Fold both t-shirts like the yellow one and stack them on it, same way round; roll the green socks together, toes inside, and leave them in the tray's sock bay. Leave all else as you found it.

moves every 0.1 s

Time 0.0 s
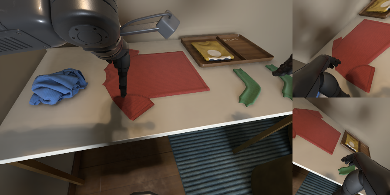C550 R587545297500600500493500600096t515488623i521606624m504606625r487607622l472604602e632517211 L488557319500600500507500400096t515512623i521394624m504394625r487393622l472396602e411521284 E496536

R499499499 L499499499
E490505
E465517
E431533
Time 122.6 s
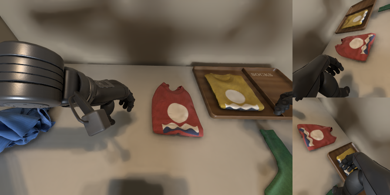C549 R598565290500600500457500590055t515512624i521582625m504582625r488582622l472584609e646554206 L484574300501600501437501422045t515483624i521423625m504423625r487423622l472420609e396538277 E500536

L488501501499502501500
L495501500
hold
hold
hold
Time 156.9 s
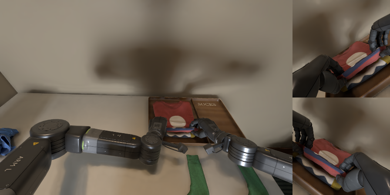C541 R563626339476590537487459590006t517540622i521562625m504561625r488558622l473560609e644574251 L527626340525589537486542410006t517461623i521440626m504440625r488443622l472442609e440585302 E500536

R501498498498500500500t497483502i500507500m500508500r500510500l500508500 L502497498498500501500t498513501i500493500m500494500r500491499l501492500
R501499497498499500500t498490501i500503500m500503500r500503500l500505500 L501498497498500500500t499509501i500496500m500497500r500496500l500496500
R501499495497499500500t500492500i500506500m500506500r500506500l500508500 L501499496497501500500t499509500i500493500m500493500r500492500l500492500
R501500494496499499500t500499500i500502500m500502500r500503500l500505500 L501499494495501501500t500501500i500499500m500498500r500497500l500496500
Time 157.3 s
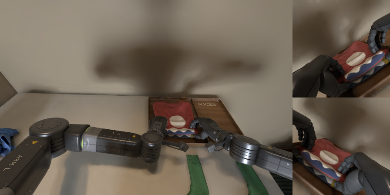C541 R563625337476591534486462592026t514525624i521566625m504567625r488566622l473568610e644572250 L527625338524591534486538409023t515473625i521434625m504435625r488435622l473434610e440584302 E500536

R501499492495500499500t501497500i500504500m500504500r500505500l500506500 L502498492494501502500t500504500i500495500m500495500r500494500l500493500
R502497491494499499500t500498500i500503500 L501496490493501502500t500501500i500498500m500498500r500498500l500497500
R509491490492499499500t500497500i500504500m500503500r500504500l500503500 L495490490492501502500t500505500i500495500m500495500r500495500l500495500
R515484490490498498500m500503500l500502500 L489483490491502502500t500502500i500498500m500498500r500498500l500498500e460478496
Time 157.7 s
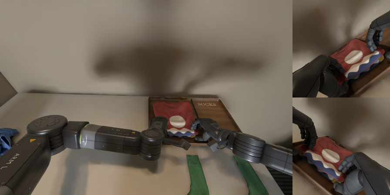C541 R564623334477594525484471594033t515523624i521571625m504571625r488571622l472574610e645569249 L526622334523594525483529406031t515476624i521430625m504430625r488430622l473428610e439581303 E500536

R514476490489498498500t500497500i500503500m500504500r500503500l500503500 L489476490490502503500t500505500i500496500m500496500r500495500l500496500e461472497
R508470489488498498500t500497500r500502500l500503500 L494469490489502503500t500502500i500498500m500498500r500498500l500498500e466470498
R505465488487497497500t500496500i500503500m500503500r500504500l500504500 L498463489488502503500t501505500i500495500m500496500r500496500l500495500e470469498
R505465487488497497500r500503500 L499462488488502503500i500497500m500497500r500497500
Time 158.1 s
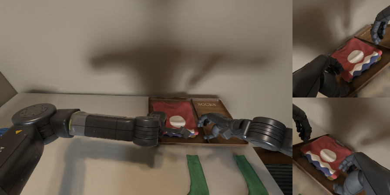C541 R568611329480597511481486597040t515519624i521574625m504575625r487575622l472577610e647561246 L523611329520597510480514403039t515480624i521426625m504426625r488426622l473423610e436570305 E500536

R503476490492497498500 L500474491492502502500
R502492494495499500500 Lt500501500
hold
hold
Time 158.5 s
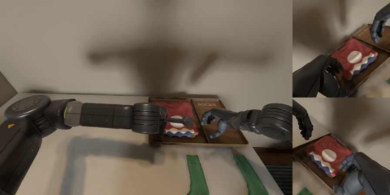C541 R569604326482598503480493598043t515518624i521576625m504576625r487577622l472579610e648559246 L522604327518598503478507403044t515483624i521424625m504424625r488423622l473421610e437565306 E500536

hold
hold
hold
R501502499
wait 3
R500503506500499500500t500497500i500503500m500503500r500502500l500502500 L503501507t500502500i500497500m500497500r500497500l500498500
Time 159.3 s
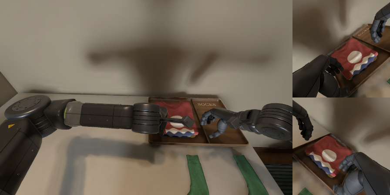C541 R568604326482598503480493598043t515518624i521576625m504576625r487577622l472579610e648559246 L522604327518598503478507403044t515483624i521424625m504424625r488423622l473421610e436565306 E500536

R499503513 L504501514
R498503518t500495500i500505500m500505500r500505500l500505500 L506502519500500501500t500505500i500495500m500495500r500495500l500496500
R497504519499500499500t501498500i500502500m500502500r500503500l500503500 L506503520t500502500i500498500m500498500r500498500l500498500
R497505520t501495500i500505500m500505500r500505500l500505499 L506503521500500501500t500505500i500495500m500495500r500495500l500495500
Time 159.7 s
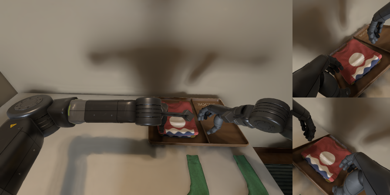C541 R567604331482598503479493598051t514514624i521580625m504580625r487580622l472583610e646561252 L523604332518598503478507403051t515486624i521420625m504420625r488419622l473417610e438565307 E500536

R498505521t500498500i500502500m500502500r500502500l500502500e483504542 L506504522t500502500i500498500m500498500r500498500l500498500
R498505521500499499500t500494500i500506500m500506500r500506500l500505500 L506505523500500501500t500506500i500494500m500494500r500494500l500495499
R497506522t500498500i500502500m500502500r500502500l500501500 L506506524t500502500i500498500m500498500r500499500l500499500e479498495
R497507523499500499500t500494500i500506500m500506500r500506500l501503500 L506506524499500501500t500507500i500494500m500494500r500494500l500496500
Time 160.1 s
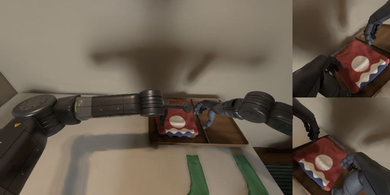C541 R566606341484599503479493598061t515509624i521585625m504585625r487586622l472588609e643562260 L525606342516599503478506403061t515491625i521415625m504415625r487414622l472412609e441565307 E500536

R498508524499500499500t500498500i500502500m500502500r500501500 L506506525t500503500i500498500m500498500r500498500
R498508524t500494500i500506500m500506500r500506500l500506498 L505507525500500501500t500507500i500494500m500494500r500494500l500494498
R498509525499499499500t500498500i500502500m500502500r500502500l500502500 L504509525500500501500t500503500i500498500m500498500r500498500l500497499
R499510525t500494500i500505500m500505500r500506500l500505498 L505509524t500505500i500495500m500495500r500495500l500495498
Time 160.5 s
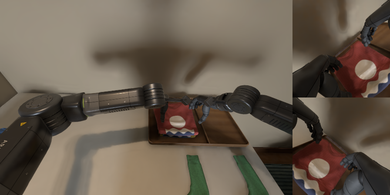C541 R564608351485599502479495598071t515504624i521590625m504590625r487591622l472592608e638564268 L527608352515599502478505403072t515497625i521410625m504410625r487409622l472407608e444565308 E500536

R500510524t500498500i500502500m500502500r500502500l500501500 L504510525499500500500l500498499
R500511524499500500500t500495500i500504500m500504500r500504500l500504498 L504510525499500500500t500504500i500496500m500496500r500496500l500497499
R500512525498500500500t500498500i500502500m500502500r500502500l499503499 L503511526499500501500i500497500m500497500r500497500l500498499
R500513527t500497500i500503500m500503500r500503500l500504499 L503512526499500501500t500502500l500498499
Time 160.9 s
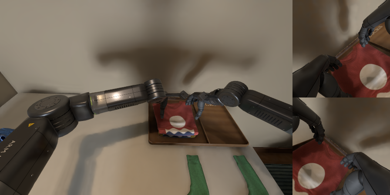C541 R564611360486599501479496598078t515500624i521593625m504593625r487594622l473594607e633567275 L527611360514599500478504403080t515501625i521406625m504406625r487405622l472404607e449566308 E500536

R501515527498499500500t500498500i500502500 L503514526498500500500m500498500r500498500e489502499
R501516523498499499500m500502500 L503515523498500500500t500501500
R501516518 L503515518
R501515510499500500500e480499521 L502515510
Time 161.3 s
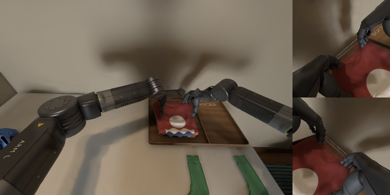C541 R564618370487599498478499598083t515498624i521596625m504596625r487596622l473595607e627569282 L528617370514599497477501403083t515503625i521405625m504404625r487403622l473406607e454567308 E500536

R501514503 L501514505500500500500
R502513500 L501513501
R501513500 L502513500
R501513500 L502512501
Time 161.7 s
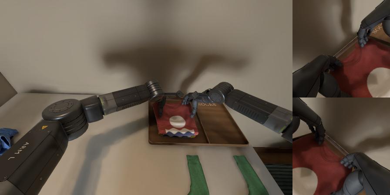C541 R564622371486599497478500598083t515497624i521596625m504596625r487596622l473595607e626571283 L528622371514599497477500403083t515503625i521405625m504404625r487403622l473406607e455570307 E500536

R501512500 L502512501
R501512500 L502511501
R501511500 L502511500
R501510499r500501500 L502510500
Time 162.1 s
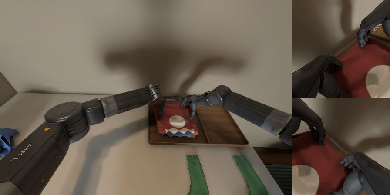C541 R563626371486599498478499598083t515497624i521596625m504596625r487596622l473595607e625572283 L528626372514599497477501403083t515503625i521405625m504404625r487403622l473406607e456572307 E500536

R502510499 L502509500
R502510500 L502508501
Ri500501500
Rm500501501 Lm501500500r500500499
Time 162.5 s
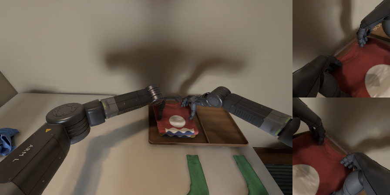C541 R564627372486599499478498598084t515497624i521596625m504596625r487596622l473595607e625573284 L528627372514599498477501403084t515503625i521405625m504404625r487403622l473406607e456573308 E500536

R502509499
Ri499501500 Lt501500500
Rr501501499
hold
Rm500502501 Lr500500501
Rr500501500 Lm500500501
R502505499 L502503500
R502500499m499502501 L502498500
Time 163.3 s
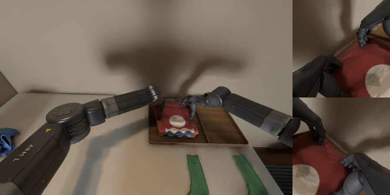C541 R564626372486599499478498598084t515497624i520597625m504596625r488597621l473596607e625573283 L528626372514599498477501403084t515503624i521404625m504403625r488403622l473406607e456573308 E500536

R502495499i501499500r499500500 L501493500
R502491499 L501489500
R502487498 L501486499
R501485498 L501484499
